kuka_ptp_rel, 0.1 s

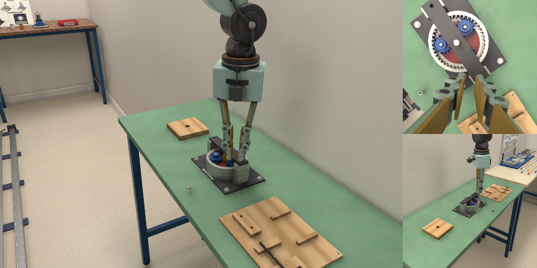R joints 21 42 97 0 40 119, 785 -297 114, 0 0 -100, 64 -77 1, 18. Torso joints 155. Base. Camera 256 -855 575, 52 71 -47, 80 -59 0

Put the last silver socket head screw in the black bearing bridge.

PTP_REL {A1 0.05, A2 -1.46, A3 3.78, A4 -0.02, A5 -2.58, A6 -7.01}
GRIP(23.0)
